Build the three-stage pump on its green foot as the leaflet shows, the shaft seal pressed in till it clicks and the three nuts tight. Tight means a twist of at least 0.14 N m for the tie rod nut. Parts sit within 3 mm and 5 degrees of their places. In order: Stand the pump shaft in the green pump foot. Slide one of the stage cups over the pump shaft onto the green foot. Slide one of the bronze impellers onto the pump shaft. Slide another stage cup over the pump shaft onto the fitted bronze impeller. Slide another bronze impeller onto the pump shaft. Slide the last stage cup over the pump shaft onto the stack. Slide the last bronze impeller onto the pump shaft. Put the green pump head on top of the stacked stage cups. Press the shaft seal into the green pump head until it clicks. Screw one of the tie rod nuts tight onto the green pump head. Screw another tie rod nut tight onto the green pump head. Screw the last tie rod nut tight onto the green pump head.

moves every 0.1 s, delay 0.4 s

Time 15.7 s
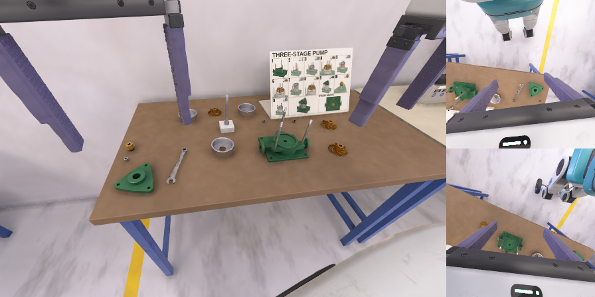C543 R574544321500600500409500458128e625510277 L471538298500600500409500458128e416490250 E476543

hold
B500500498
B500500494
B500500488
B500500482
B500500476
B500500470
R501500500 L501500500 B500500465
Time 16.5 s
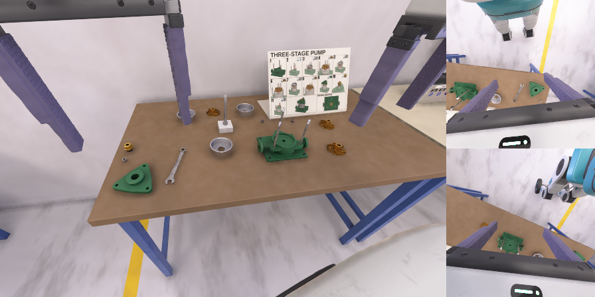C543 R574544321500600500409500458128e625510277 L471538298500600500409500458128e416490250 E476543

B500500460
B500500454
R500500499 B500500449
B500500445
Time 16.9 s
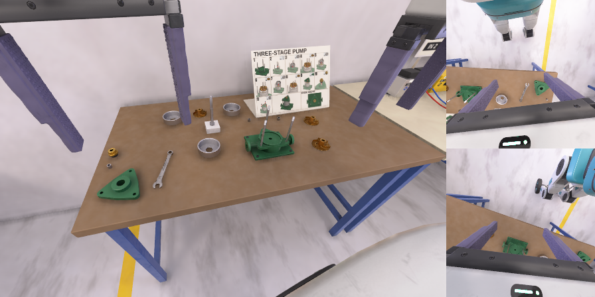C543 R574544321500600500409500458128e625511277 L471538298500600500409500458128e416490250 E476543

B500500441
R501500500 B500500437
B500500433
B500500429
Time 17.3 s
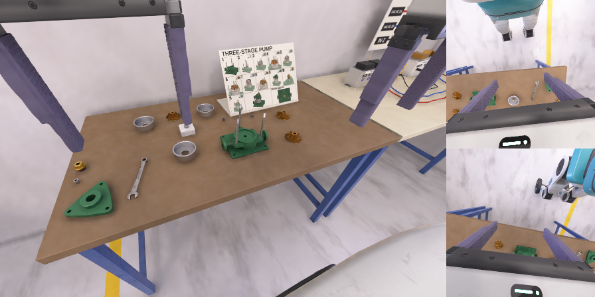C543 R574544321500600500409500458128e625511276 L471538298500600500409500458128e416490251 E476543

B500500426
L501500500 B500500424
B500500422
B500500420
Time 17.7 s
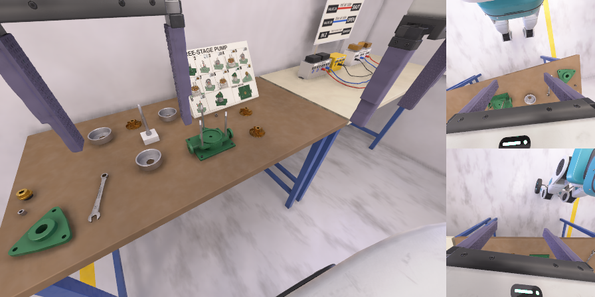C543 R575544321500600500409500458128e625511276 L471538298500600500409500458128e416490251 E476543

B500500419
B500500418
B500500417
B500500417
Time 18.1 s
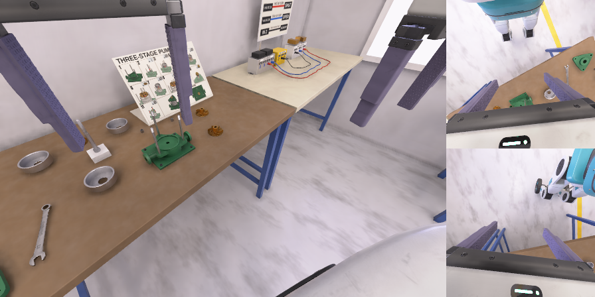C543 R575544321500600500409500458128e625511276 L471538298500600500409500458128e416490251 E476543

B500500417
B500500418
B500500420
B500500422
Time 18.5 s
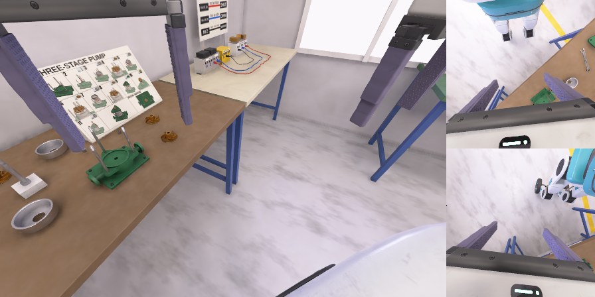C543 R575544321500600500409500458128e625511276 L471538298500600500409500458128e416490251 E476543

B500500423
B500500426
B500500429
B500500432
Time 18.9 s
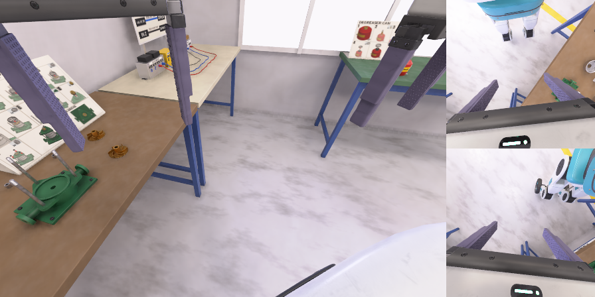C543 R575544321500600500409500458128e625511276 L471538298500600500409500458128e416490251 E476543

B500500435
B500500439
L499500500 B500500444
B500500449
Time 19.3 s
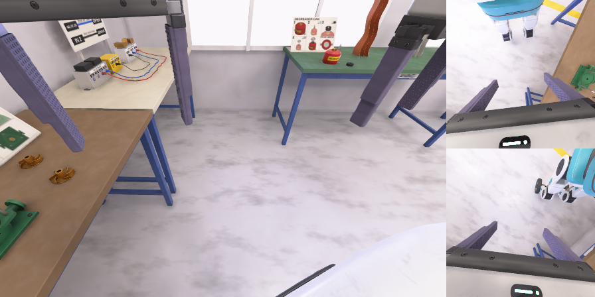C543 R575544321500600500409500458128e625511277 L471538298500600500409500458128e416490251 E476543

B500500453
B500500458
R499500500 B500500464
B500500469
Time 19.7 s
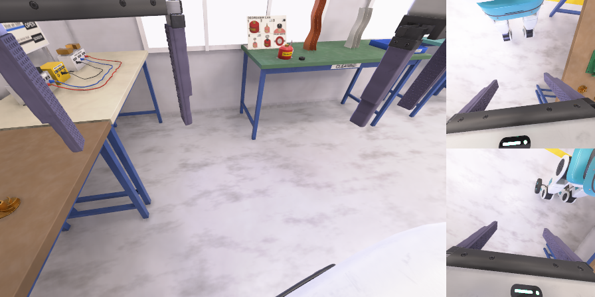C543 R575544321500600500409500458128e625511277 L471538298500600500409500458128e416490251 E476543

B500500475
B500500481
B500500487
R499500501 L499500500 B500500492
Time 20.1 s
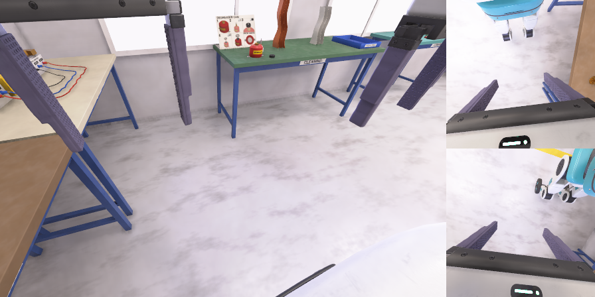C543 R574544321500600500409500458128e625511276 L471538298500600500409500458128e416490251 E476543

B501500498
B503500505
R500500500 B506500513
B509500520
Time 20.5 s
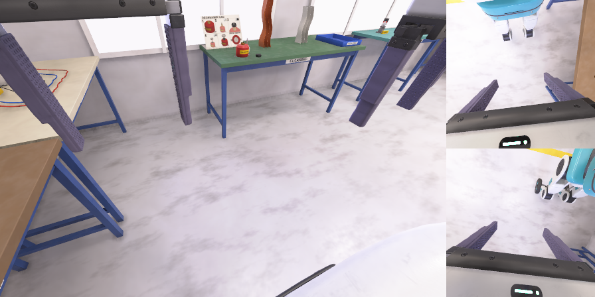C543 R574544321500600500409500458128e625511277 L471538298500600500409500458128e416490251 E476543

L499500500 B513500527
R499500501 B517501534
B520501541
B523501547
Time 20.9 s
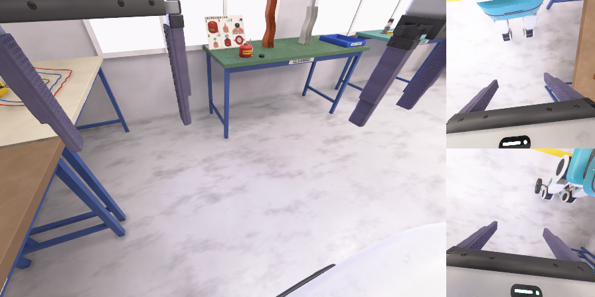C543 R574544321500600500409500458128e625511277 L471538298500600500409500458128e416490251 E476543

R499500500 B526501553
B528501558
B531502563
L499500500 B533502568
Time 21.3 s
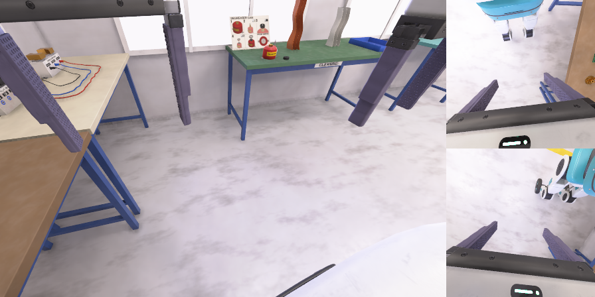C543 R574544321500600500409500458128e625510277 L471538298500600500409500458128e416490250 E476543

R499500501 B534502572
B536503575
B538503577
B538503579
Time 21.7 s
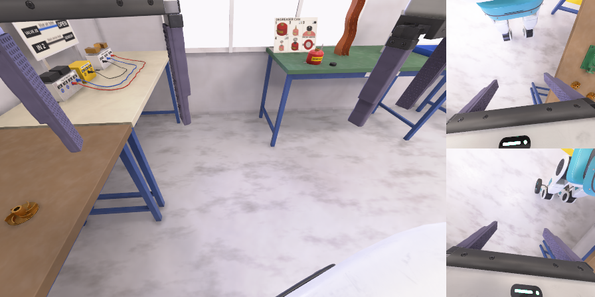C543 R574544321500600500409500458128e624510277 L470538298500600500409500458128e415490250 E476543

R499500500 B539503580
B539503581
L499500499 B539503581
B539503581
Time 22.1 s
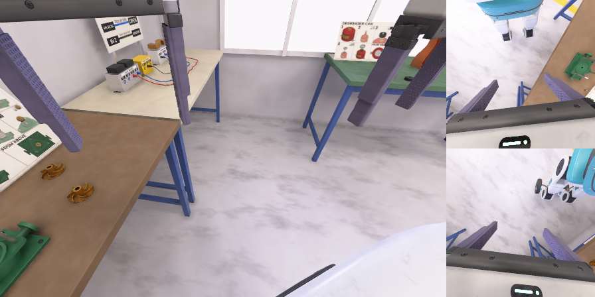C543 R574545321500600500409500458128e624510276 L470538298500600500409500458128e415490250 E476543

B538503579
L500500500 B537503577
B536502574
B534502571
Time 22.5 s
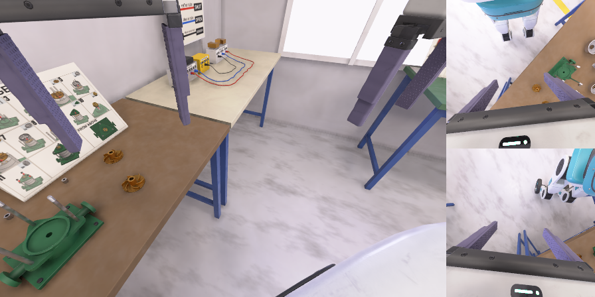C543 R574544321500600500409500458128e624510276 L470538298500600500409500458128e415490250 E476543

B532502567
B530502562
B528501557
R501500499 B525501552
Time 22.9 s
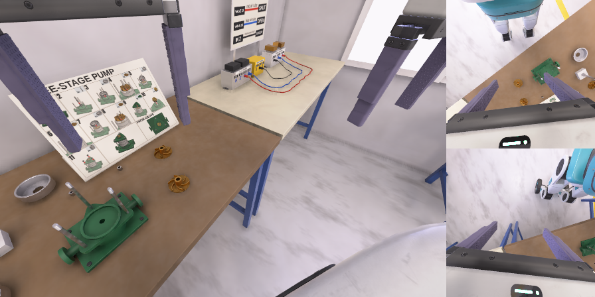C543 R574545321500600500409500458128e624510276 L470538298500600500409500458128e415490250 E476543

B522501546
B519501540
B516500533
L501500500 B513500526
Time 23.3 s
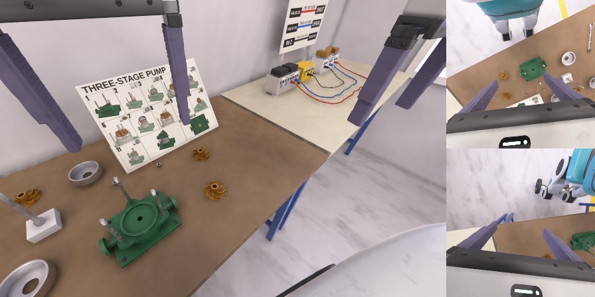C543 R574544321500600500409500458128e625510276 L470538298500600500409500458128e415490250 E476543

B510500519
R501500499 B506500512
hold
hold
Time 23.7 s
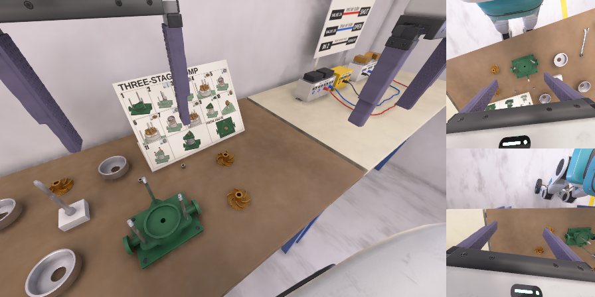C543 R574544321500600500409500458128e625510276 L470538298500600500409500458128e416490250 E476543

hold
hold
L500500501
hold
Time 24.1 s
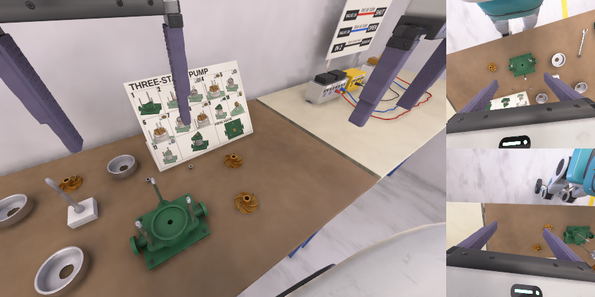C543 R574545321500600500409500458128e625510277 L471538298500600500409500458128e415490250 E476543

hold
hold
E508500
E531500
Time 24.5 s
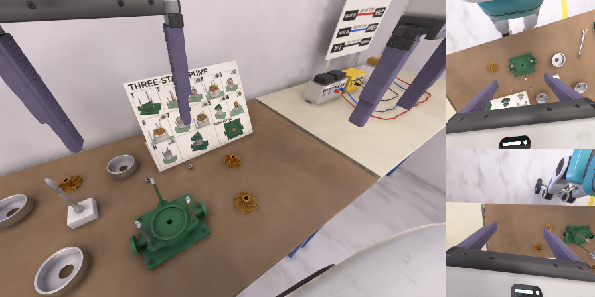C543 R574545321500600500409500458128e625510277 L471538298500600500409500458128e416490251 E476543

E564500
E595500
E616500
E621500
E610500
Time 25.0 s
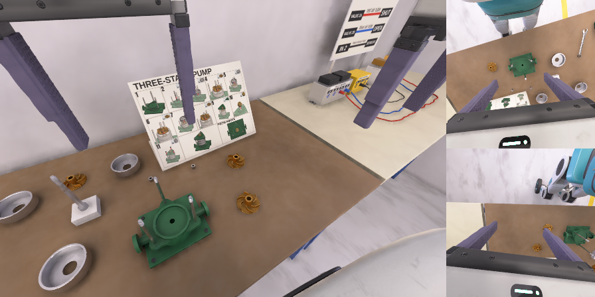C543 R581545315500600500406500465128e628510267 L476538300500600500406500465128e418490257 E480543

E583500
E548500
hold
hold
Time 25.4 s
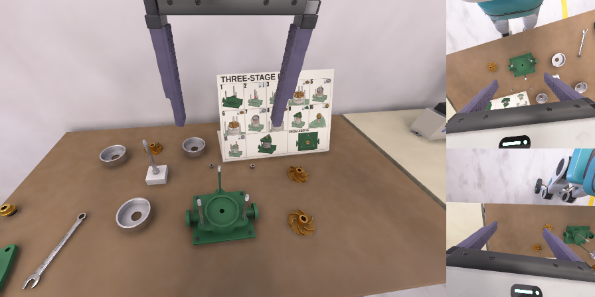C543 R612545267500600500401500513128e631510203 L513538303500600500401500514128e441490293 E508543

hold
hold
hold
hold
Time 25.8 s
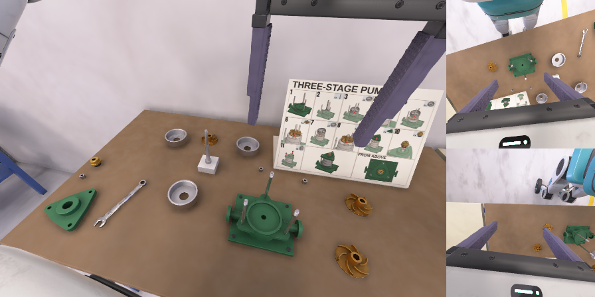C543 R618545242500600500406500535128e622510175 L529538299500600500406500535128e456490304 E521543

L493505509500502500493
L486510520500504500481
L479514529500506500500
L475517535500507500474
L474519537500507500500
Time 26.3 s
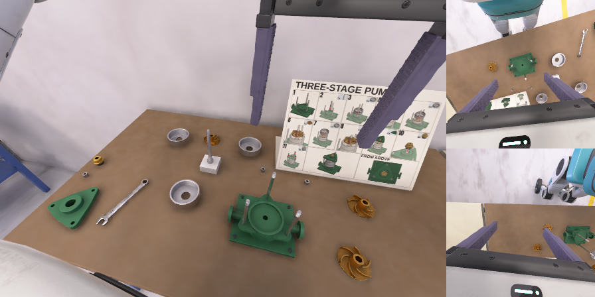C543 R618545241500600500406500535128e622510174 L528539300500600500407500537128e455491305 E521543

L474519537500507500488e475515510
L473519537500508501500e476514508
L473519537500508501488e478516507
L474519537501507500500
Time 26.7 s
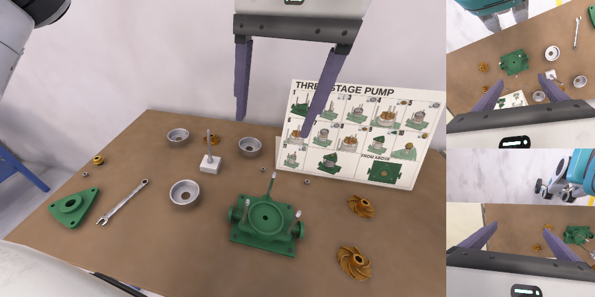C543 R618544241500600500406500535128e622511174 L518546315500600500411500546096e445498312 E521543

L474518538501507500487
L473518538500507500500
L474519537500508500488
L474520536501508500500
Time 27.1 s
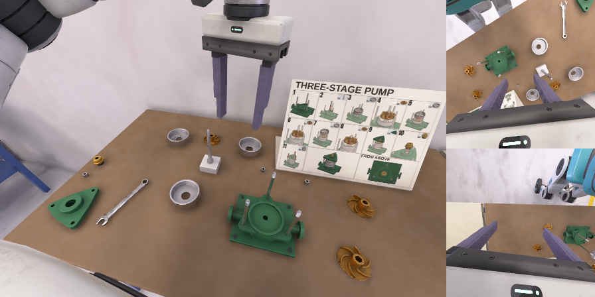C543 R618544241500600500406500535128e622510174 L506554331500600500417500556072e434505315 E521543

L476520533501507500500e489510502
L483520524501505500500
L491520513
L497513505
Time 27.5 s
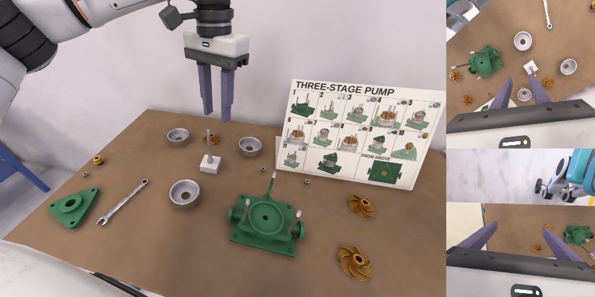C543 R618544241500600500406500535128e622510174 L494563348500600499425501566047e427513317 E521543

L499504501500500501503
hold
hold
hold
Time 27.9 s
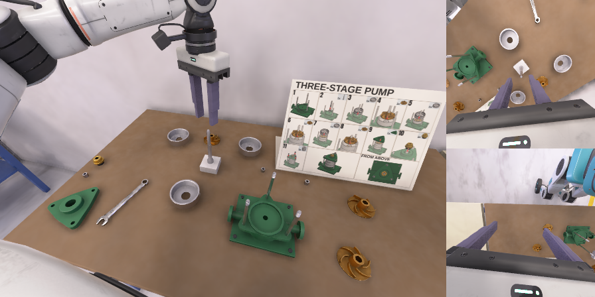C543 R618545241500600500406500535128e622511174 L489571355500600500428501569047e424517317 E521543

L501500500500500500494
hold
hold
hold
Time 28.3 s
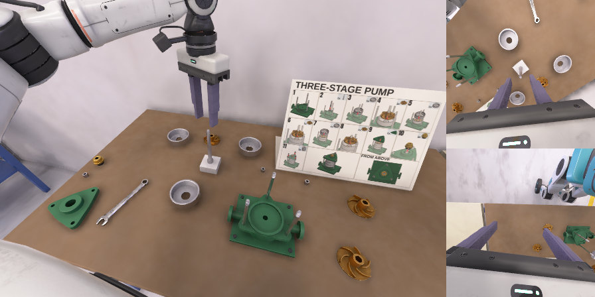C543 R618545241500600500406500535128e622511174 L488571355500600500428500569050e425517318 E521543

L500511501
L501524501
L501533502
L500538501
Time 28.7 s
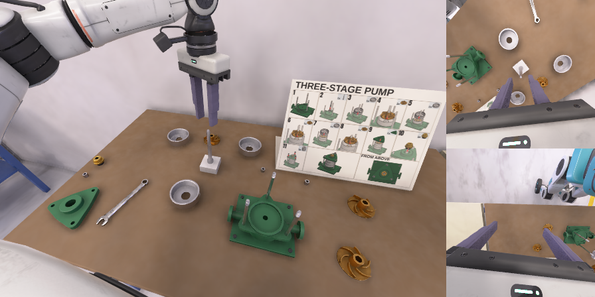C543 R618545241500600500406500535128e622510174 L489571355500600500428500569044e425517318 E521543

L499540500e494514501
L500538500
L500530500
L500522500
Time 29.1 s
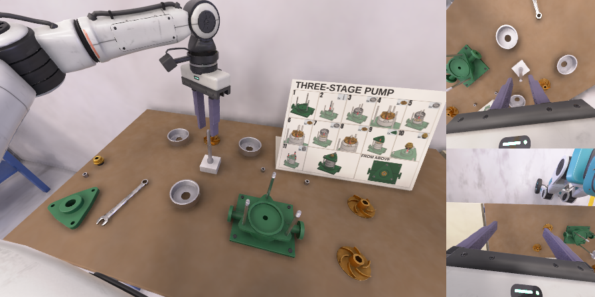C543 R618545241500600500406500535128e622510174 L489585355500600499428500569044e424523319 E521543

L500514500
L500507500
hold
hold
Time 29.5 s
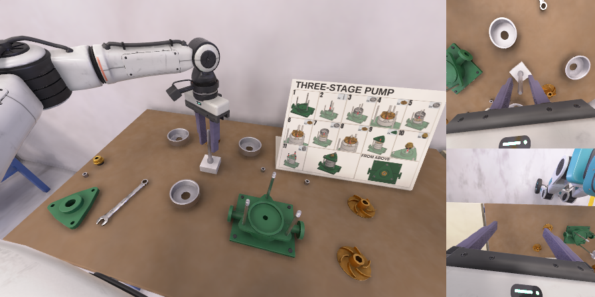C543 R618544241500600500406500535128e622510174 L489598355500600499428500569044e423528320 E521543

L500500500501500500460
L500500500501500500460
L500500500500500500460
hold
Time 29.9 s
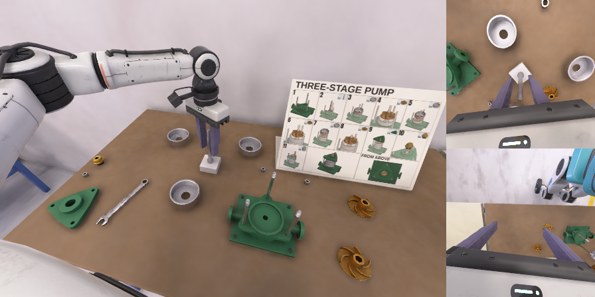C543 R618544241500600500406500535128e622510174 L489600355500600499428500569044e423529320 E521543

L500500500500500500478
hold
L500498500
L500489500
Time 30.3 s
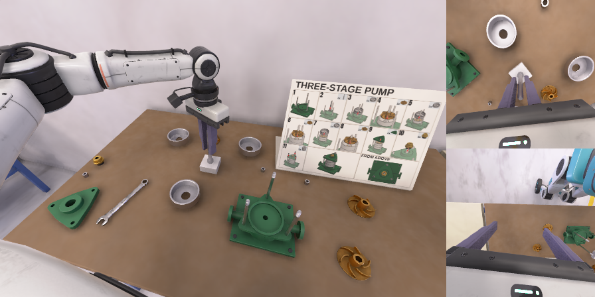C543 R618544241500600500406500535128e622510174 L489600355500600500428500569011e423529320 E521543

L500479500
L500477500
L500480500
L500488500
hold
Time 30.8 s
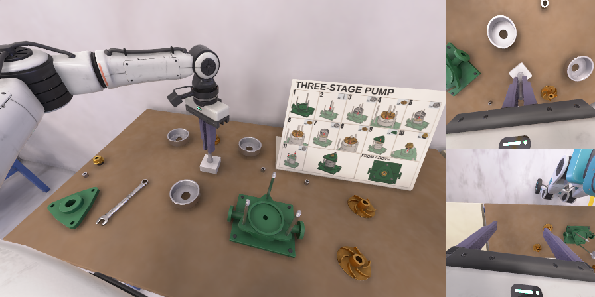C543 R618544241500600500406500535128e622510174 L489597355500600500428500569012e423527319 E521543

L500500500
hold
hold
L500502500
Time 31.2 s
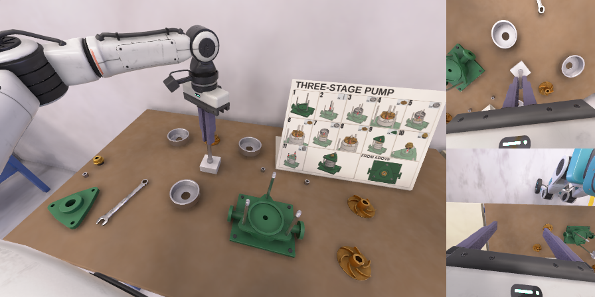C543 R618544241500600500406500535128e622510174 L489590355500600500428500569010e423525319 E521543

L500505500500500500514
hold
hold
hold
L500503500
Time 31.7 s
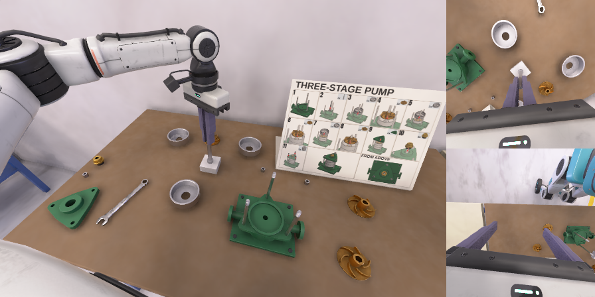C543 R618544241500600500406500535128e622510174 L489591356500600500428500569010e423526319 E521543

L500509500e500500500
L500517500
L500517500
L500514500
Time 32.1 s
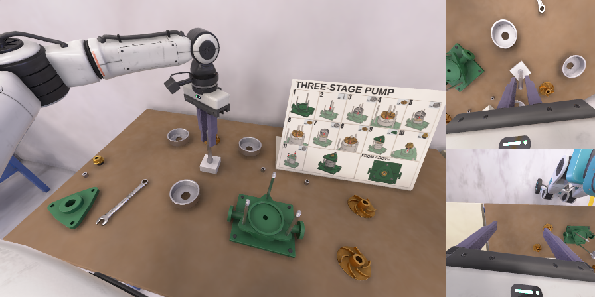C543 R618544241500600500406500535128e622510174 L489592355500600500428500569024e423526319 E521543

L500509500
L500505500
hold
hold
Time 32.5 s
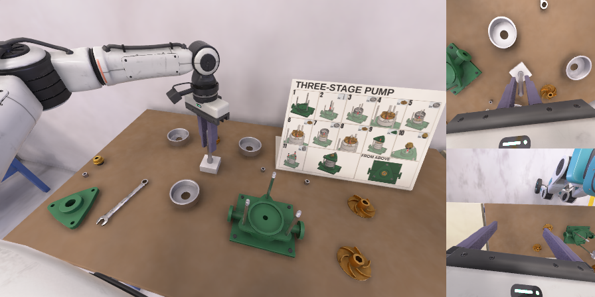C543 R618544241500600500406500535128e622510174 L489599355500600500428500569024e423528319 E521543

L500500500500500500476
hold
hold
hold
L500498500
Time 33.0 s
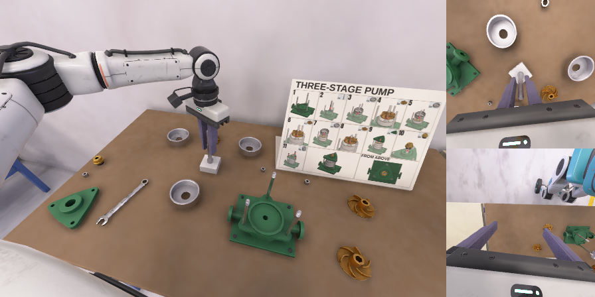C543 R618544241500600500406500535128e622510174 L489600355500600500428500569024e423529320 E521543

L500490500
L500480500
L500476500
L500479500
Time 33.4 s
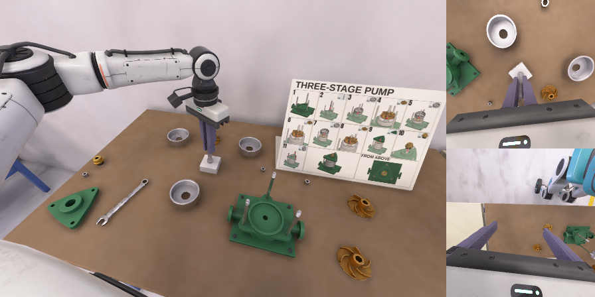C543 R618544241500600500406500535128e622510174 L489600355500600500428500569012e423529320 E521543

L500488500
hold
L500499500
hold
